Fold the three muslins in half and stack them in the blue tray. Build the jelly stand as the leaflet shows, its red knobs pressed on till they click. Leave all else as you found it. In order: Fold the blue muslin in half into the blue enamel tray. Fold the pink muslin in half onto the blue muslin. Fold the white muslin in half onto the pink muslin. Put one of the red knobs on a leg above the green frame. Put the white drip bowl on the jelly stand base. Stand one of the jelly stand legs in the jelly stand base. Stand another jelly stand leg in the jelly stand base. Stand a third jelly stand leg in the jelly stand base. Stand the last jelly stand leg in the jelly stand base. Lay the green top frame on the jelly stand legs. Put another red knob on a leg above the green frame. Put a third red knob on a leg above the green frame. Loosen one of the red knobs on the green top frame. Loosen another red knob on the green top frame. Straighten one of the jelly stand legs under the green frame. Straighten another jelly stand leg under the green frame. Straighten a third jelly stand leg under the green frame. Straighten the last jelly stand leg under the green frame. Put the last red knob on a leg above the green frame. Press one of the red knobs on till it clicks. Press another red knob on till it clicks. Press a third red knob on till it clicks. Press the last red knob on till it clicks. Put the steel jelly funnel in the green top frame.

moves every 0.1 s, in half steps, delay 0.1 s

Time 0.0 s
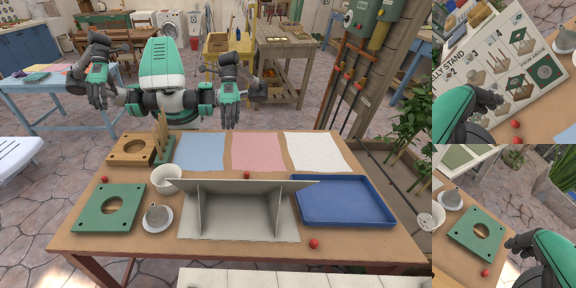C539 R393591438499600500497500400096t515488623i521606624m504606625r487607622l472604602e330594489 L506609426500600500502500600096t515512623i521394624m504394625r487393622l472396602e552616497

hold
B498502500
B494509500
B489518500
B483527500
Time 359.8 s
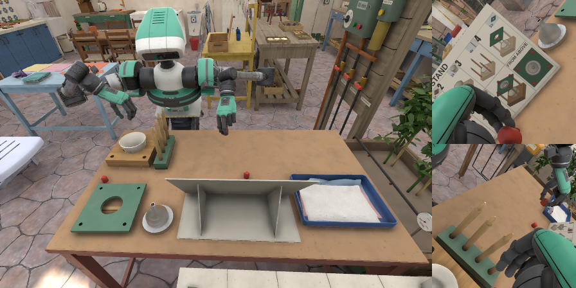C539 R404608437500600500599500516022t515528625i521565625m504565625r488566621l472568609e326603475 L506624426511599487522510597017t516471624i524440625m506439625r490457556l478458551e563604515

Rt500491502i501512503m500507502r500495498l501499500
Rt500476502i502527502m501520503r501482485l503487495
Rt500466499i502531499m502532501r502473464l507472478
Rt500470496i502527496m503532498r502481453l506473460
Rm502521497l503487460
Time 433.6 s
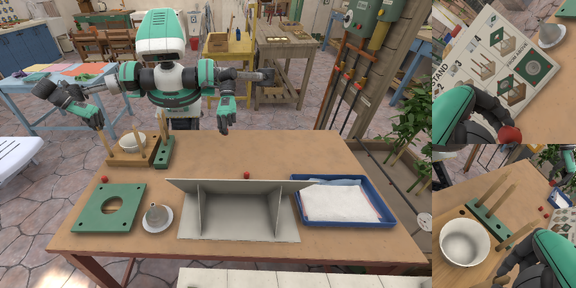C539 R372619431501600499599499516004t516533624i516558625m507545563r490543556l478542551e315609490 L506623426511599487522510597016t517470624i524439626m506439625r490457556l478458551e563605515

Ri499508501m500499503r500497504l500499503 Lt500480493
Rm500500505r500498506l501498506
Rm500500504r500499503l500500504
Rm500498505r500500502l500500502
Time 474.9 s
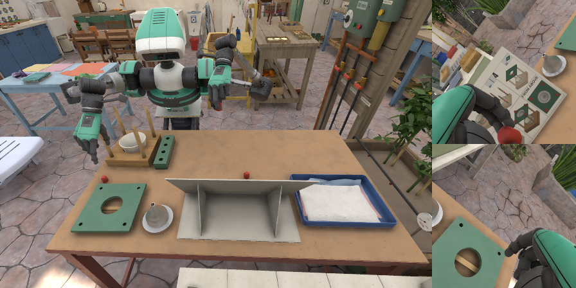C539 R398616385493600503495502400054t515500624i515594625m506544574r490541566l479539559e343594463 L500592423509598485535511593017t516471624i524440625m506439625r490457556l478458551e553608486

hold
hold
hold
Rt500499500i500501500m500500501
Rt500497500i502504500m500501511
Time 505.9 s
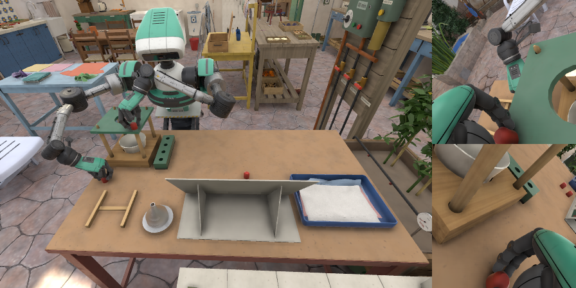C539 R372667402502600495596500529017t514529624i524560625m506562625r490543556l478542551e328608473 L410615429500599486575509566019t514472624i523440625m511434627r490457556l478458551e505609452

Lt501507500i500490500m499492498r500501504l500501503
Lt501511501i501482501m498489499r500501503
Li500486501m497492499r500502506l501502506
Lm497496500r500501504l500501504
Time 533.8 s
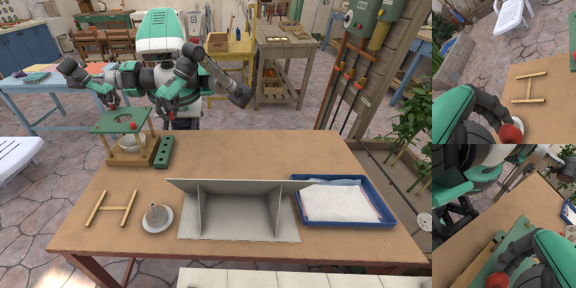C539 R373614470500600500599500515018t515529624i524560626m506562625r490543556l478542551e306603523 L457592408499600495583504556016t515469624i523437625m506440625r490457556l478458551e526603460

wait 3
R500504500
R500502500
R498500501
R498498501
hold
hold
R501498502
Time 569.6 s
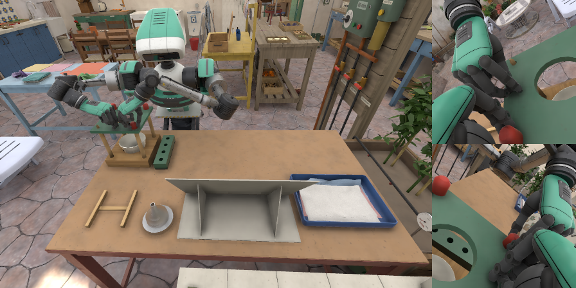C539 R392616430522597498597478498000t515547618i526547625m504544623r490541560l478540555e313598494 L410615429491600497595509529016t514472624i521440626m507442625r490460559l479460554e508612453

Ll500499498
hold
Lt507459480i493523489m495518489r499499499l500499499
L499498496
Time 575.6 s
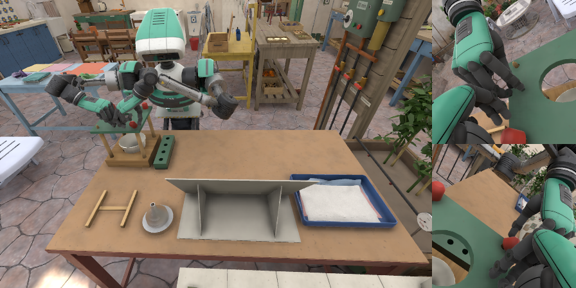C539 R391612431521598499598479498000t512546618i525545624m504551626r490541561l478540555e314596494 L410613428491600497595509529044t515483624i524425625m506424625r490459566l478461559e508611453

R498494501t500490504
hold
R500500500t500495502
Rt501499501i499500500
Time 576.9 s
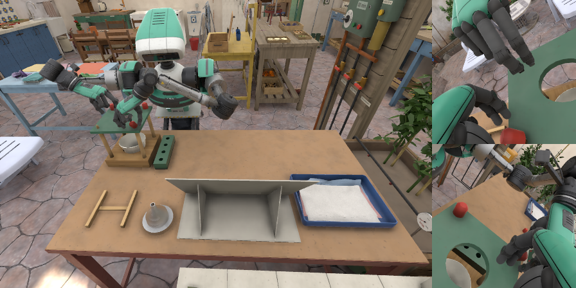C539 R383603445514599500599486506044t514518624i524575626m507578625r490540566l479539560e311596501 L410613427491600497595509529045t515483624i524423625m506424625r490459566l478461559e507611453

R467498575500490506500
R470500578500490506500
R474502577502492506500
R476502571502494506500
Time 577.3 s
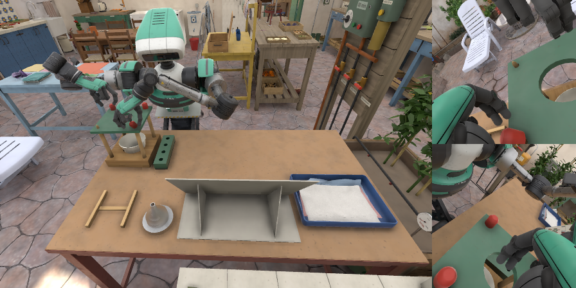C539 R377603460509600500599491512042t514518624i524575626m506575625r490540566l479539560e308599512 L410613427491600497595509529045t515483624i524423625m506424625r490459566l478461559e507611453

R481502561501494504500
R488502546501494502500
R492502529501496502500
hold
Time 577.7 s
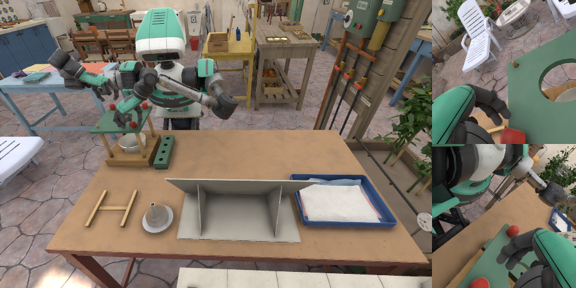C539 R374604470507600501598493516042t514518624i524575626m506575625r490540566l479539560e306601519 L410613428491600497595509529045t515483624i524423625m506424625r490459566l478461559e507611453

hold
hold
L500500500502502499500t500499500
L500500500506502500500t500489498i499505499m500505499r500500499l501500499
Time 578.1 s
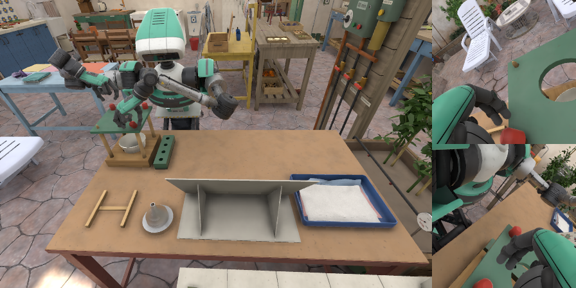C539 R374604470507600501598493516042t514518624i524575626m506575625r490540566l479539560e306602520 L410613427491600497595509529045t515483624i524423625m506424625r490459566l478461559e507611453

L500500500510504498500t500498500i500502500m500502500r500500501l501500500
L499500498515508499500t500492499i500504500m500504500r500501500
L499500498518510497500t502479495i499511499m500510498r500500498l500500498
L499500498520510497500t500497500i500501500m500501500r499500500l500500501
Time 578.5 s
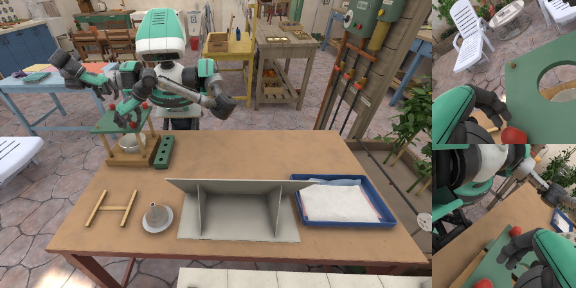C539 R374604470507600501598493516042t514518624i524575626m506575625r490540566l479539560e306602520 L410613428493599508597505525026t516471623i523430625m506430624r490460565l479461559e505611452

L500500496520510497500t499509502m500496501r500500501l500500501
L499500496520510497500t499517503i501494501
L499502498520510497500t500509501
L499502498520510497500t500502500
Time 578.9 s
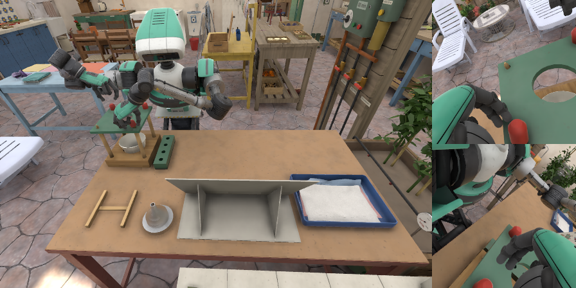C539 R374604470507600501598493516042t514518624i524575626m506575625r490540566l479539560e306602520 L410614427497597522598499518039t515481625i524427625m506427625r490460566l479461560e500611451

L501502497520510497500
L499500498520510497500
L499500498520510497500
L499502496520510497500
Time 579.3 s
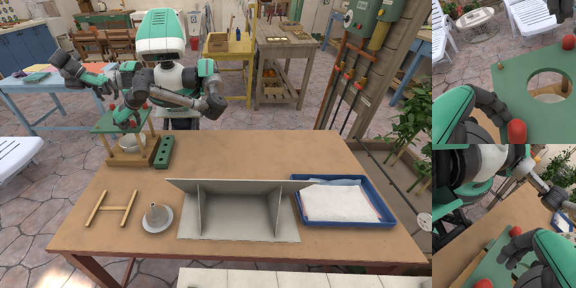C539 R374604470507600501598493516042t514518624i524575626m506575625r490540566l479539560e306602520 L410614428501593536599495511039t515480625i524427625m506426625r490460566l479461560e494610451

L499502496520510497500e478480498
L499502498520510497500
L501500497518508495500e478478500
L500502500516508496500
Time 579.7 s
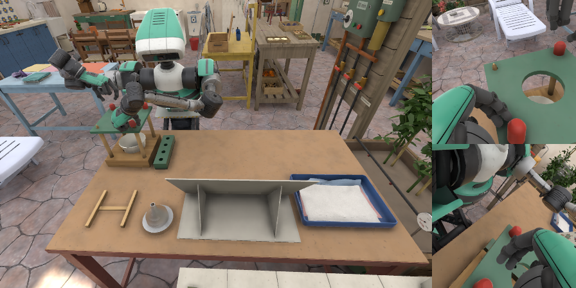C539 R374604470507600501598493516042t514518624i524575626m506575625r490540566l479539560e306602520 L410614427507587549600491503039t515480625i524427625m506426625r490460566l479461560e489607451

L500500500512506498500
L500502500508504499500e489492500
hold
hold
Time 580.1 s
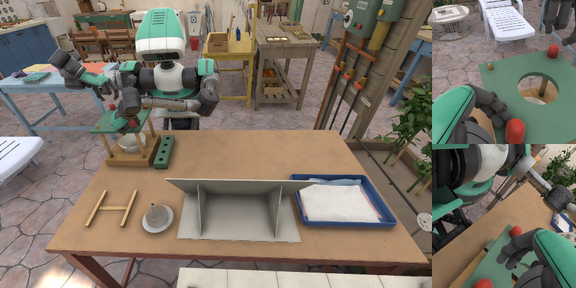C539 R373604470507600501598493516042t514518624i524575626m506575625r490540566l479539560e306601520 L410614427509584554599490499039t515480625i524427625m506426625r490460566l479461560e487605451

L500500500
hold
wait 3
L501498504
L502496506
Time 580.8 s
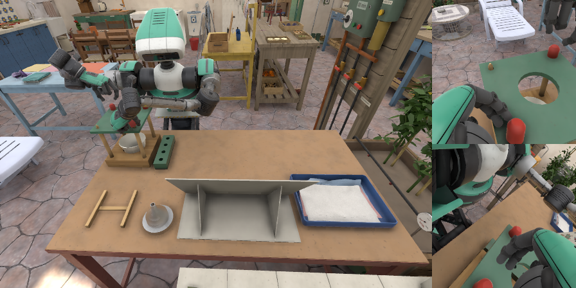C539 R374604470507600501598493516042t514518624i524575626m506575625r490540566l479539560e306601520 L410614428509584554599490499039t515480625i524427625m506426625r490460566l479461560e487605451

hold
hold
hold
hold
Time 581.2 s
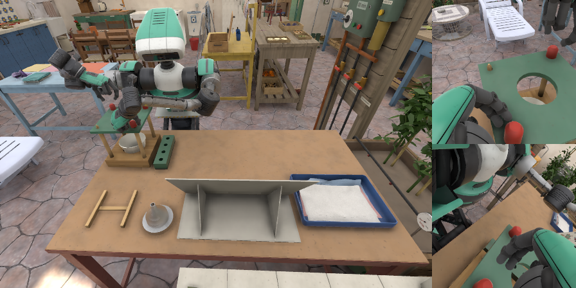C539 R374604470507600501598493516042t514518624i524575626m506575625r490540566l479539560e306601520 L410614428509584554599490499039t515480625i524427625m506426625r490460566l479461560e487605451

R499502503i500498499 L500488494498500501500t500502500i500498500m500498500
R500504504t501513498i499492499m500495499r500500499l500500499 L500476489494500500500
R498506505501500497500t501502500i500498500m500499500r500499500 L501464485488502502500
R498508505500500496500t501510498i500495499m500495499r500500499 L500462489482502505500
R497510503t500496501i500502500m500500501r499500500 L501464502478502504500
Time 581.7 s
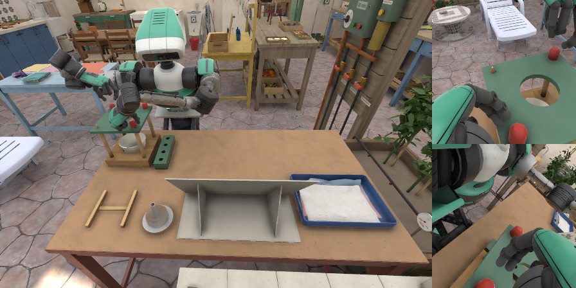C539 R373605471508600502598492516033t515524624i523571625m506573624r490540566l479539559e306602522 L410609425509587549600491499042t515482625i524425626m506424625r490460566l479461560e486600451

R498510501499500498500 L505468518474502506500
R500508500i500503501r500500501 L506472532474502506500
R503508501501500497500 L505480541474502506500
R501510502 L503488548474502506500e546502502
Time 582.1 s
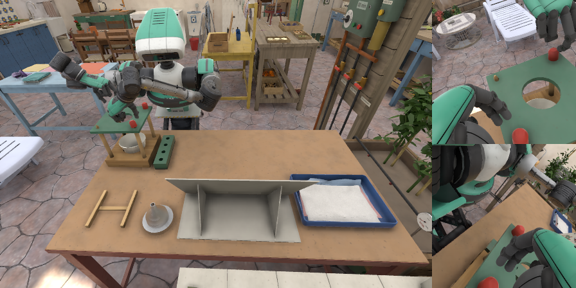C539 R373607471509600501598491516036t515521624i523572625m506572625r490540566l479539559e306603523 L411603429506594533600494499042t515482625i524425626m506424625r490460566l479461560e493599451

R498514501 L503494552474502506500e546502504
R500516500499500498500 L501502558474502506500e545504504
R501520502 L498510563476504505500
R500520500 L496516562478504504500
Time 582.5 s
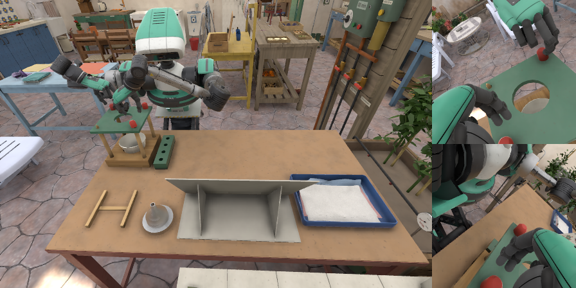C539 R373610471511599502598489516036t515521624i523572626m506572625r490540566l479539559e306603525 L411602437503599517600498499042t515482625i524425626m506424625r490460566l479461560e500600452

R500520500501500497500 L494516558480502503500
R500516500 L495514547486502503500
R500512500 L497512536490502502500
R500506500 L498508518
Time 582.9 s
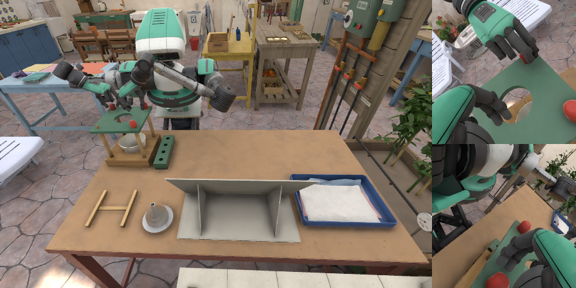C539 R373614471512599502598488516036t515521624i523572626m506572625r490540566l479539559e306605527 L410606448500600502600500497042t515482625i524425626m506424625r490460566l479461560e505602452

hold
L500500500
hold
hold
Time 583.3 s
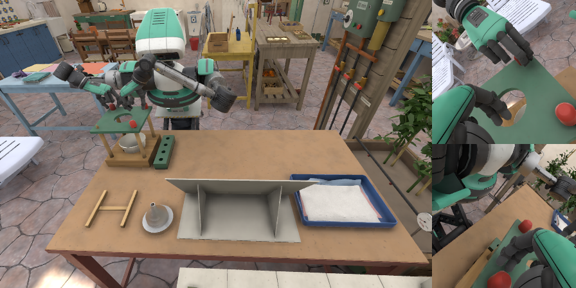C539 R373615471512599502598488516036t515521624i523572626m506572625r490540566l479539559e306605527 L410607450500600500600500496042t515482625i524425626m506424625r490460566l479461560e506602453

Rt500506500i500494500m500495500
R500498500
Rt500506500i500494500m500495500
Rt500505500i500494500m500495500
Rt500499500i500494500m500495500
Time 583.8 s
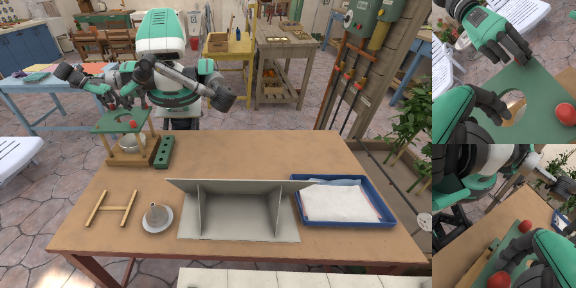C539 R373614471512599502598488516025t515527625i523566626m506567625r490540566l479539559e306605527 L410607450500600500600500496042t515482625i524425626m506424625r490460566l479461560e506602453

Rt500499500i500494500m500495500
Ri500494500m500499500
Rt500507499i500497499m500497499r500500499
Rt501517495i499494497m500493497r500500497l500500498
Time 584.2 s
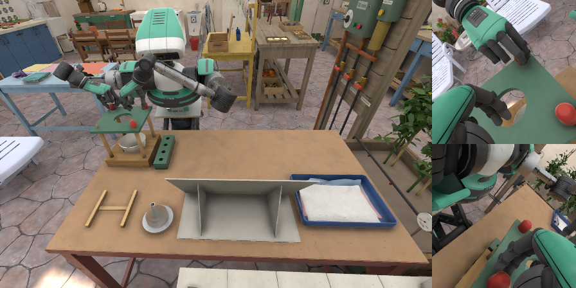C539 R373614471512599502598488516021t515525625i524560626m506563626r490540566l479539559e306605527 L410607450500600500600500496042t515482625i524425626m506424625r490460566l479461560e506602453

Rt502521494i498493497m500491496
Rt502519494i498492497r500500497l501500497
R500498500t502519495i498491497m499490496r500500497
Ri499490497r500500497l501501498
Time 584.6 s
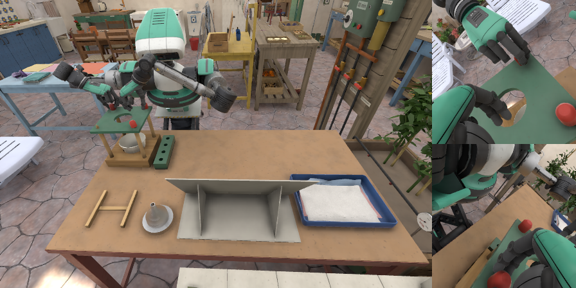C539 R373615471512599502598488516018t515529624i523560625m507563625r490540563l479539556e306605527 L410607450500600500600500496042t515482625i524425626m506424625r490460566l479461560e506602453

Rt502520494r500500497l500501498
Rm500489496r500500497l500500498
Rt502520493m500489495l500500498
Rt502521493r500501497l500501498
